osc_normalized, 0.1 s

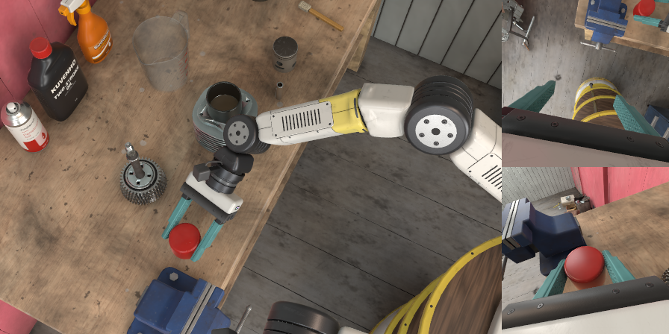R 781 123 944, 15 81 -57, 98 -19 0, 64. L 499 285 1250, 0 0 -100, 0 -100 0, 110. Camera 507 380 2155, 17 -35 -92, -89 -45 1

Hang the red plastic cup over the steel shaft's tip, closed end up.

[0.041, -0.019, 0.110, -0.001, 0.001, -0.100, -0.14, 0.000, 0.000, 0.000, 0.000, 0.000, 0.000, -1.00]
